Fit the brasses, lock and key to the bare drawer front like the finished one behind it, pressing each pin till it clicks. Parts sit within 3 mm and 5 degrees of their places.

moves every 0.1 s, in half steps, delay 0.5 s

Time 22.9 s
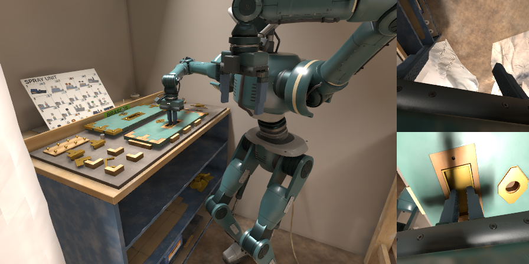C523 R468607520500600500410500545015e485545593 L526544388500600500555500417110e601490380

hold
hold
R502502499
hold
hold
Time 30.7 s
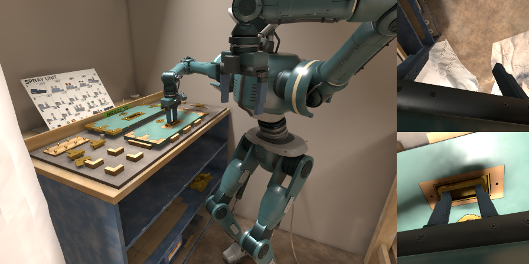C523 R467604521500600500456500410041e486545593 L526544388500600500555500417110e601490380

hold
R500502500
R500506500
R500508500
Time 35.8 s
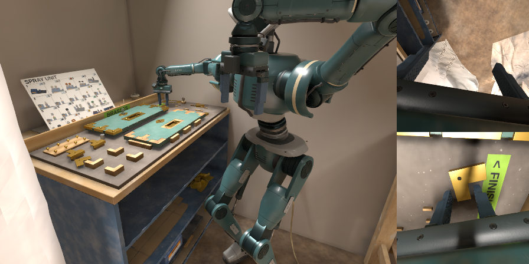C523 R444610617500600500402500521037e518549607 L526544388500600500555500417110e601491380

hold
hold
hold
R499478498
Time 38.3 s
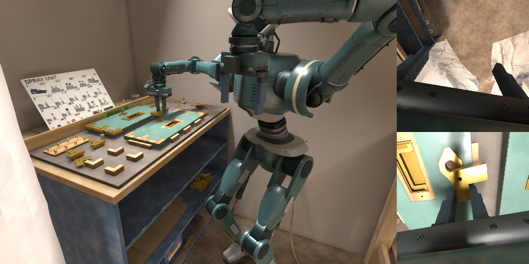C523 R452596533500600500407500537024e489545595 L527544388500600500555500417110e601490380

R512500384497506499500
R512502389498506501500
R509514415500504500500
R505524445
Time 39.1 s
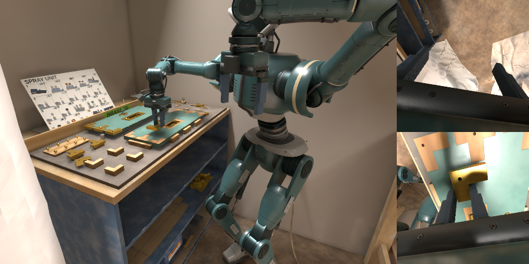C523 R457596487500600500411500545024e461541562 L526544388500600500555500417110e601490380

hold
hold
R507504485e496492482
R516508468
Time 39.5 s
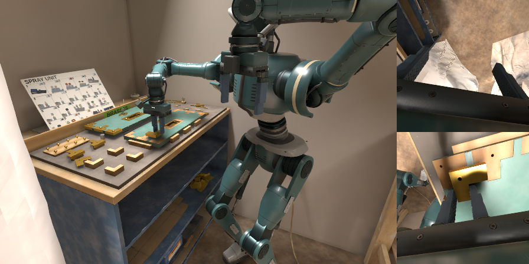C523 R457599480500600500411500546024e458542554 L526544388500600500555500417110e601490380

R519508459
R518508461
R511512477
R504516494
R501514502
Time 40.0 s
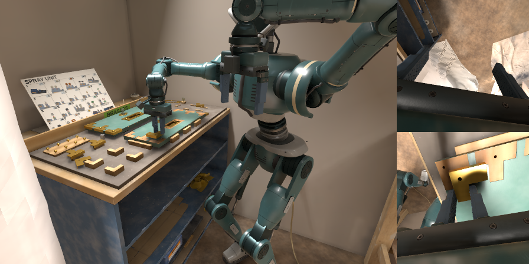C523 R459600477500600500411500546024e457541551 L526544388500600500555500417110e601491380

R500510504
R500504504
R498502505
hold
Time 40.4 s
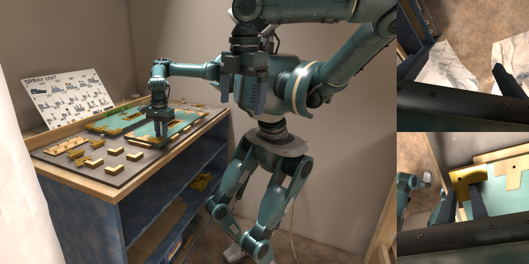C523 R461603471500600500411500546024e456542546 L526544388500600500555500417110e601491380

R499502503500500500510
R498502501500500500508
R500500500
hold
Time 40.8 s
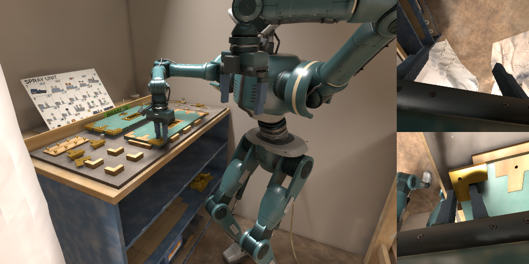C523 R461604472500600500411500546024e456543546 L526544388500600500555500417110e601491380

hold
hold
R499478513500502500500
R499460530500506500500
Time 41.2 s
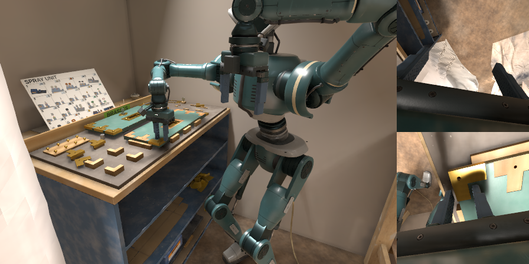C523 R461605472500600500411500546032e456543547 L526544388500600500555500417110e601491380

R497464565500512500500
R493480596500516500536
R493492614500518500500
R494498615500520500500
R494500615502522499500
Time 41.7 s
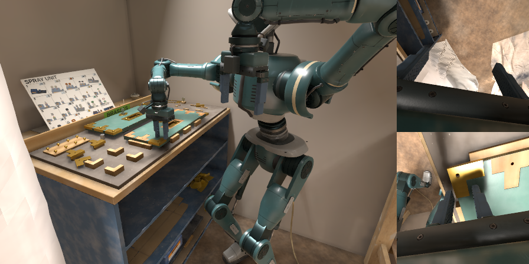C523 R461601474500600500412500547032e456543548 L526544388500600500555501417110e601491380

R493500614502524499500
R493500614502524499500
R494500615500526500500
R494500615500526500500
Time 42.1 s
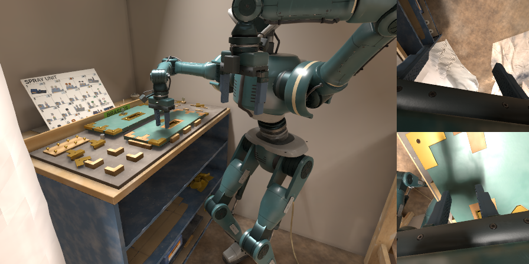C523 R460597495500600499418500557047e463542567 L526544388500600500555501417110e601491380

R494500615502526499500
R492500616502526499500
R492500614503528501500e593514538
R492500614503528501500
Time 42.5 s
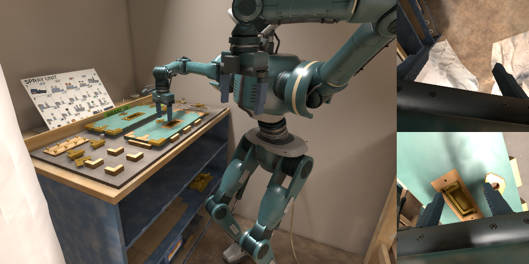C523 R458597522500600499431500573068e485545593 L526544388500600501555501417110e601491380

R493500614500528500500
R494500615500528500500
R492500616502526499500e559510510
R492500614502526499500
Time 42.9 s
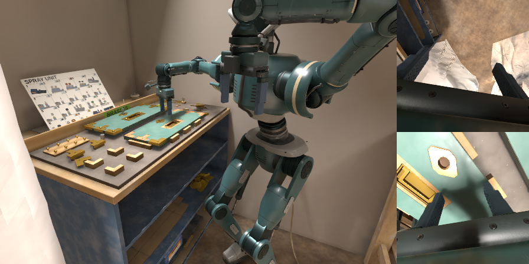C523 R457597544500600499445500583068e501546602 L526544388500600501555501417110e601491380

R493500614502528499500
R493500614503528501500e531500503
R492498614501526502500e520504501
R492500616500524500500e511506500
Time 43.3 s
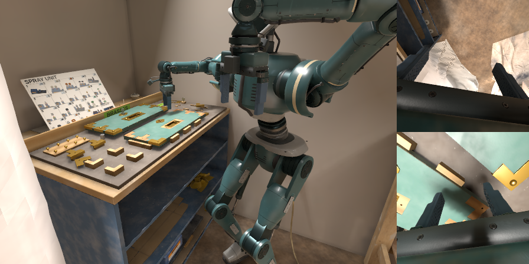C523 R456597569500600499463500593068e519548607 L527544388500600500555501417110e601490380

R492500616502524499500
R494502615502524499500
R493498612503524501500
R492500614503524501500e471500498
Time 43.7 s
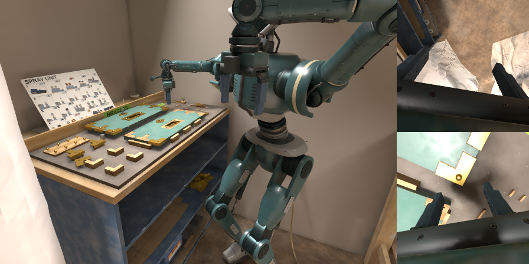C523 R455598596500600500485500599068e528550608 L527544388500600501555501417110e601491380

R492500614502522499500
R492502614500520500500
R491506608503518501500
R491522574503512501500
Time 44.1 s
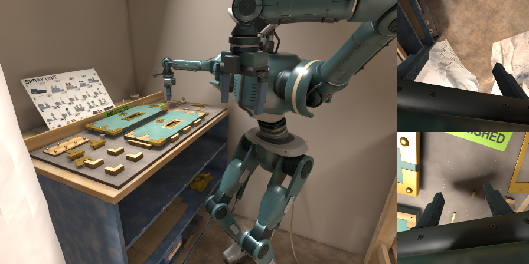C523 R454598618500600499500501600068e528549608 L526544388500600500555501417110e601490380

R494534534
R495526510
hold
hold
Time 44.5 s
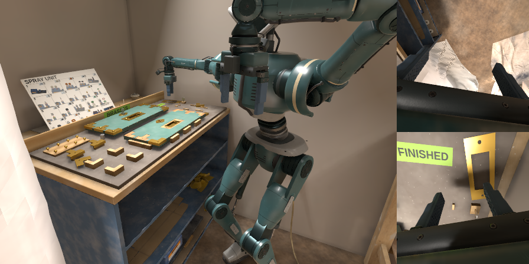C523 R453598642500600499516501599068e520547607 L526544388500600500555500417110e601490380

hold
R491512504
R479524506e469510490
R472530506500502500500e458516486
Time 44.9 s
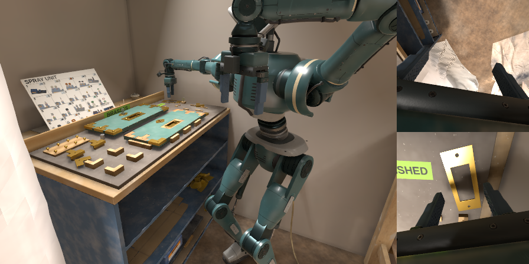C523 R452603650500600500520500598068e513547606 L526544388500600500555501417110e601490380

R475528507e462508484
R485524506e474502488
R497522503
R500518500
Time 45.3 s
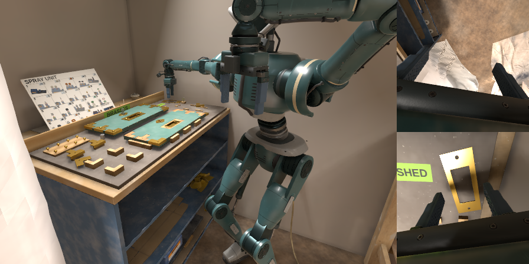C523 R451605650500600500520500598068e512547605 L527544388500600500555501417110e601490380

R500514500
R500508500
R500504500
R500502500
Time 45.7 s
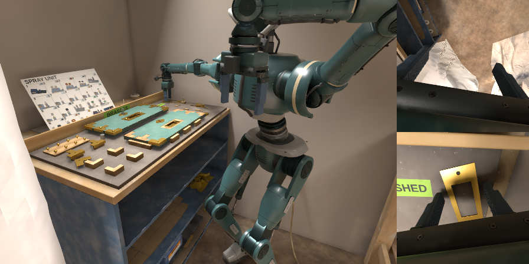C523 R446610651500600500521500598068e504550603 L526544388500600500555501417110e601491380

hold
hold
R500502500500500500480
hold
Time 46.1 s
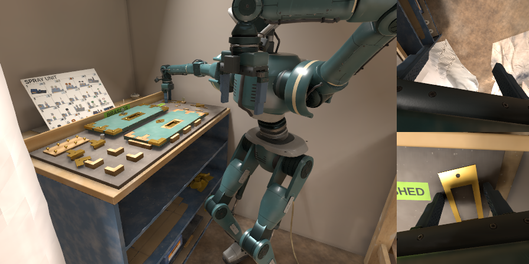C523 R446613651500600500521500598068e503550603 L526544388500600500555500417110e601490380

hold
hold
hold
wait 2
R501502502500500500490
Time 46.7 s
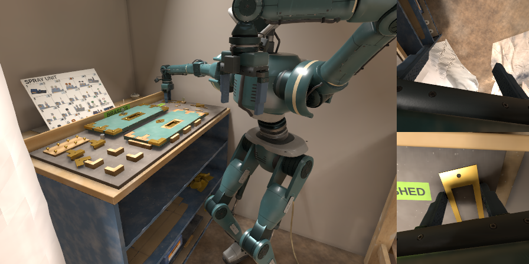C523 R446613651500600500521500598056e503550603 L527544388500600500555501417110e601490380

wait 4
R500482500
R499462498
R501440491500498500500
R501430480500494500500
R508444452500488500500
R512468423500482500500e567502520
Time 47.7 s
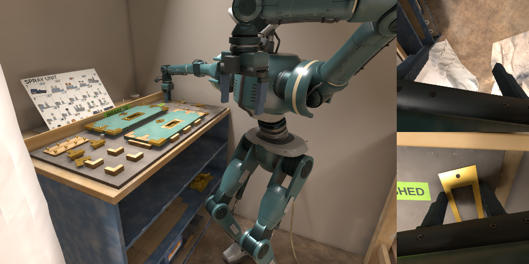C523 R446613651500600500521500598055e503550603 L527544388500600500555501417110e601490380

R517484404499476498500e570512515
R519494390497472499500e559516510
R518500384497468499500
R520504382497466499500
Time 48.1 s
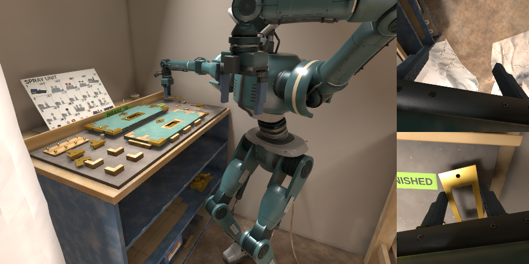C523 R447602649499600500519500598055e507547604 L526544388500600500555500417110e601490380

R520504382497464499500
R520502382497464499500e520508501
R520502382497464499500e511510500
R520500382497462499500e504506500
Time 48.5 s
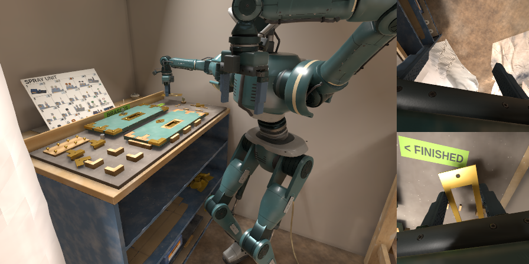C523 R450597631500600501502499600055e521548607 L526544388500600500555500417110e601490380

R520500382497460499500e491502499
R518502382497462499500e480500499
R518502382497462499500e471498498
R518502382499462498500e456498495
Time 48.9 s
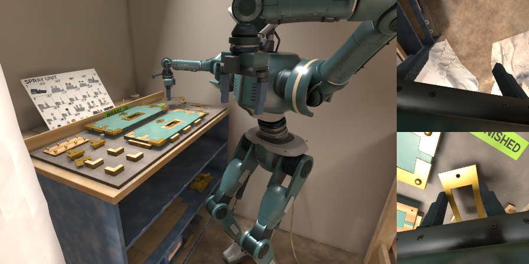C523 R454597606499600501477499597055e528549608 L526544388500600500555500417110e601490380

R518500382499462498500e444496493
R520500382497464499500e436496490
R520500382497466499500e426492485
R518500384500468500500e412490475
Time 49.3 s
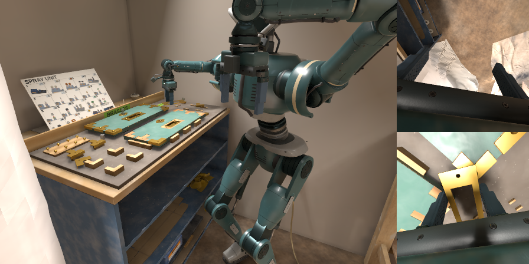C523 R458597581499600501451499587055e527550608 L526544388500600500555500417110e601490380

R518500384500470500500
R518500384497470499500
R517510404497476499500
R511522434499484498500
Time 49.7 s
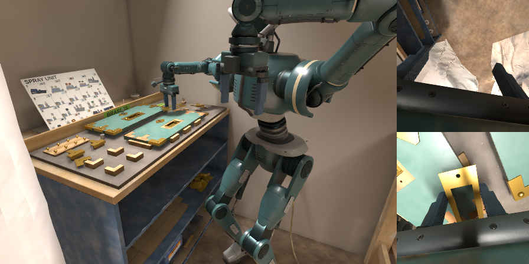C523 R462597557500600500429500571055e517549607 L526544388500600500555500417110e601490380

R506522466
R502512489498498501500
R499502498
R498498501500500500500
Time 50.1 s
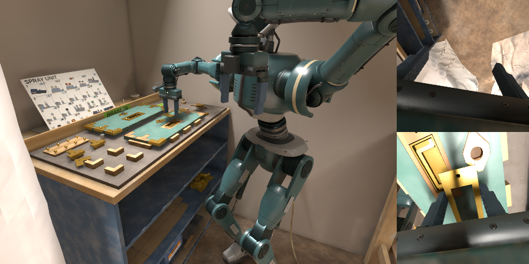C523 R465597532500600500415500553055e496546600 L526544388500600500555500417110e601490380

hold
R500500500
hold
R499500496
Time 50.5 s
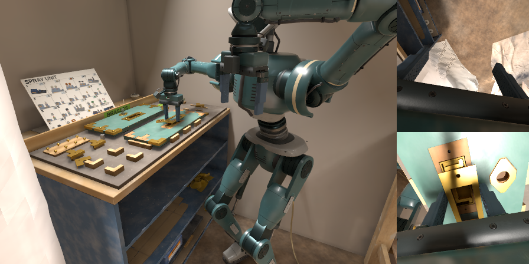C523 R467601522500600500411500546055e488545594 L526544388500600500555500417110e601490380

R494504483
R489508470
R487510464
R490510467
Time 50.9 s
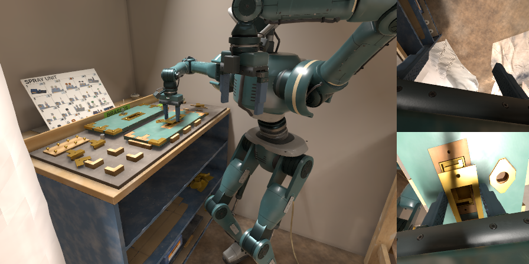C523 R467601522500600500411500546055e488545594 L526544388500600500555500417110e601490380

R495510481
R497508493
R500506500
hold
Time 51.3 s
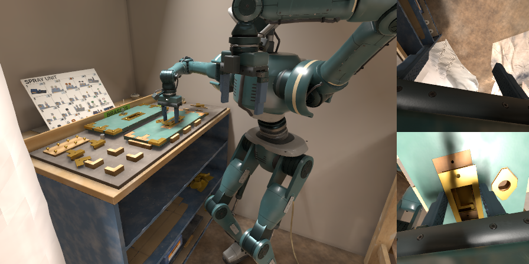C523 R465602518500600500411500546055e484545592 L526544388500600500555500417110e601490380

R500502500
hold
hold
hold
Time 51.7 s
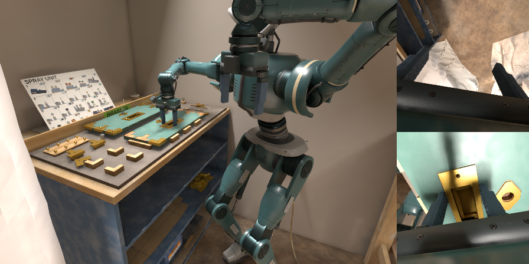C523 R464604515500600500411500546055e479544588 L526544388500600500555500417110e601490380

R501498502
hold
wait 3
R500500500500500500510
R500500500500500500505
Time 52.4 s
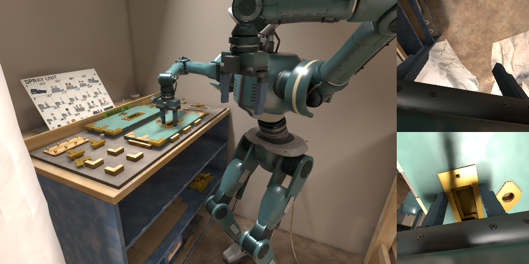C523 R464604515500600500411500546055e479545588 L526544388500600500555500417110e601490380

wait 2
R502500499
R506500498
R507500495
hold
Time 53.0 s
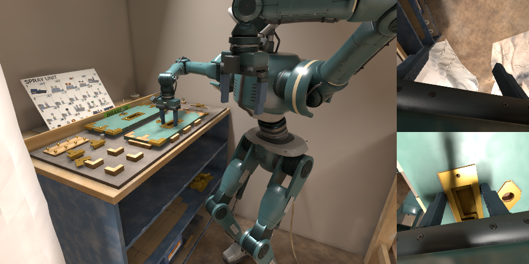C523 R464604515500600500411500546060e480545588 L526544388500600500555500417110e601490380

R502500499
R502500499
hold
R498500501
hold
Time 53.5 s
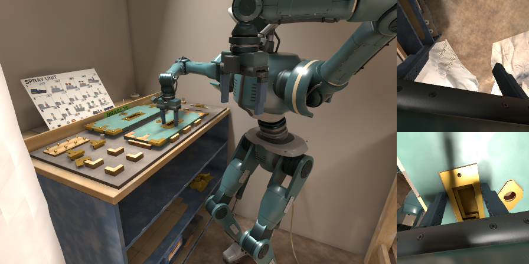C523 R465604514500600500411500546060e479545588 L526544388500600500555500417110e601490380

hold
hold
R501480497500490500500
R503458490500476500500
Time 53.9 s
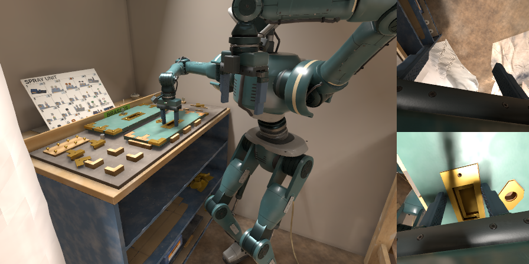C523 R465604514500600500411500546061e479545588 L526544388500600500555500417110e601490380

R507448474500456500500
R511452462500440500500
R513460455500430500500
R515466454500428500500e464480456
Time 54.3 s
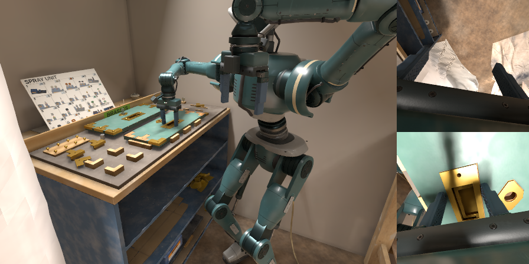C523 R465604514500600500411500546060e479545588 L526544388500600500555500417110e601490380

R514470456500430500500
R514470456500430500500
R514472458500428500500
R512472459500428500500
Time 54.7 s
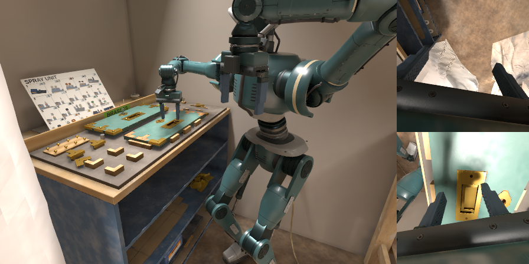C523 R467593507500600500400500505060e473542582 L526544388500600500555500417110e601490380

R513470461499430498500
R513470461499430498500
R511470462500430500500e481478456
R511470462500430500500
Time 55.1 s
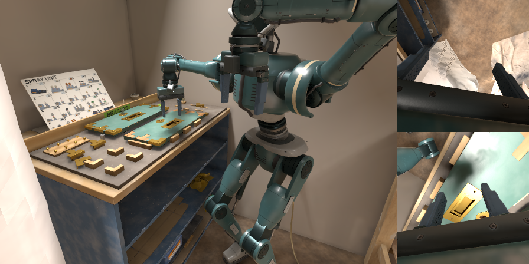C523 R470587499500600500408500460060e468539574 L526544388500600500555500417110e601490380

R511468462500430500500
R513468461499428498500
R512466459500428500500
R514466458500428500500
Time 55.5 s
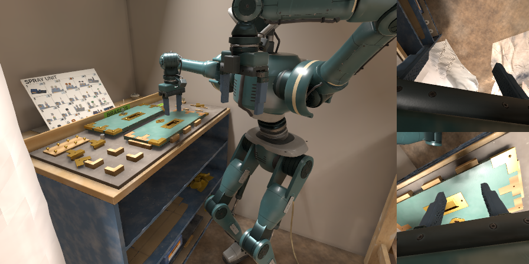C523 R473581490500600500441500419060e463536565 L526544388500600500555500417110e601490380

R514462456498430501500e492478450
R514460456499432498500e494478449
R512462459500438500500e496480450
R513470465500450500500
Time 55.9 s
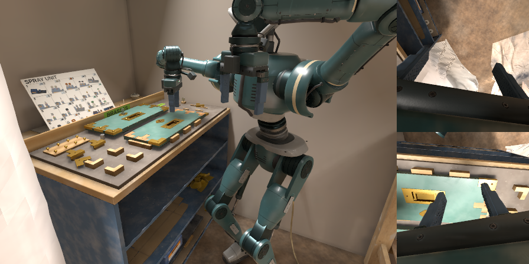C523 R475574482500600500490500401060e459532555 L526544388500600500555500417110e601490380

R507482480500472500500
R502494493
hold
hold
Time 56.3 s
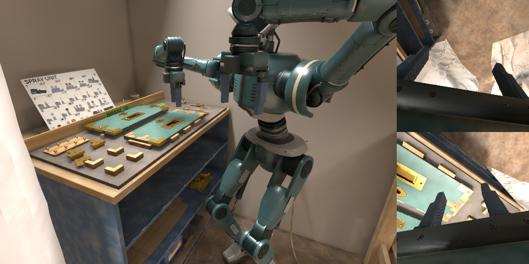C523 R478566473500600500540500408060e457528544 L527544388500600500555500417110e601490380

hold
B500501497
R500500500 B501503491
B502506484
B502508478
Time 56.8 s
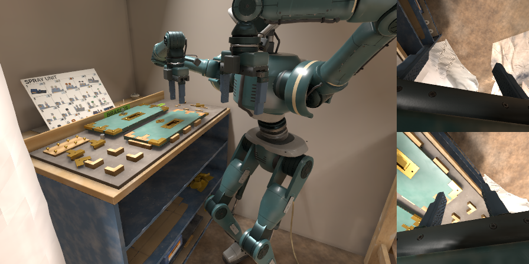C523 R479562469500600500555500417060e457527538 L526544388500600500555500417110e601491380

B502510471
B503512465
B504514459
B505516454
B505518448
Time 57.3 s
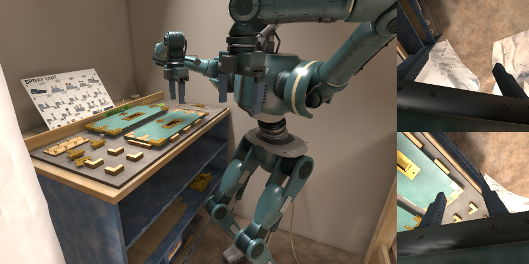C523 R479562470500600500553500415060e458527539 L524544388500600500553500415110e599491378

B506520443
B506522438
B507523434
B507524430
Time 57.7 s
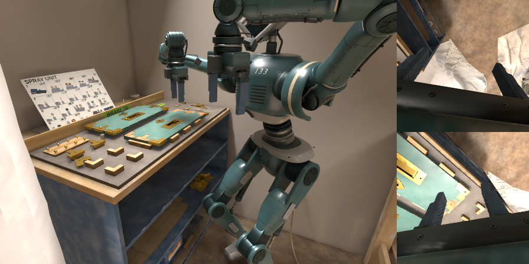C523 R480562475500600500544500410060e465527546 L516544389500600500545500410110e589491371

B508526426
B508527423
B509528420
B509528418
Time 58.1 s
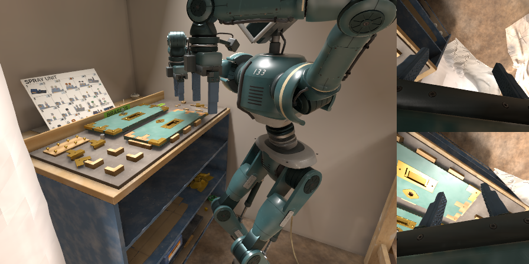C523 R481562483500600500529500404060e478527555 L502544391500600500529500404110e572491362

B509529415
B509529415
B510530414
B510530413
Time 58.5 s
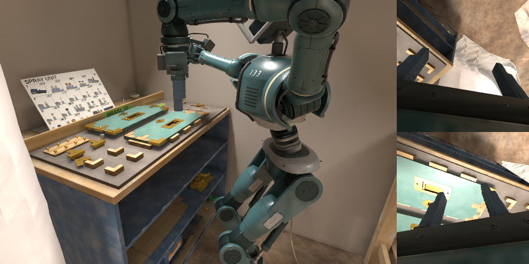C523 R484562492500600500508500400060e498527563 L485544398500600500508500400110e547491354

B510530413
B509530415
B509529416
B509529417
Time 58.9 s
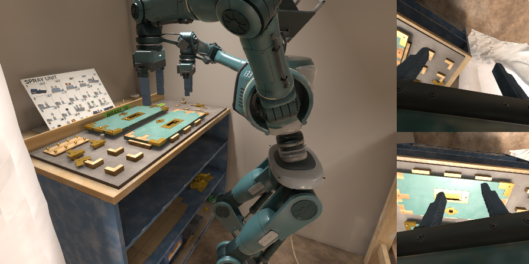C523 R490562501500600500483500402060e521527567 L469544410500600500483500401110e517491353

B509528419
B508527422
B508526426
B508525429
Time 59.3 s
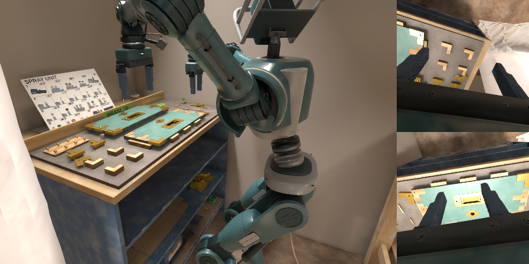C523 R499562509500600500458500409060e545527565 L454544426500600500458500409110e487491359

B507523433
B506521437
B506520442
B506519447
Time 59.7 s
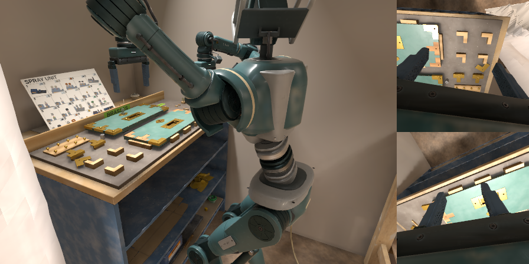C523 R509562514500600500437500422060e567527557 L446544445500600500438500422110e461491371

B505517452
B504515458
B503512464
B502510470
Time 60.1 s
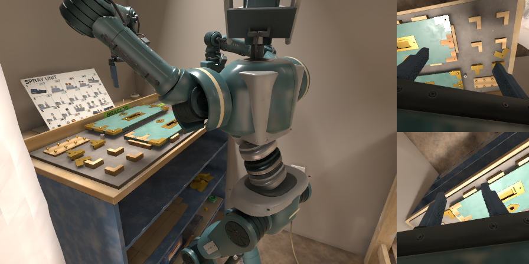C523 R518562517500600500423500436060e584527547 L442544461500600500423500436110e442491386

B502508476
B502506483
B501504490
B500502496
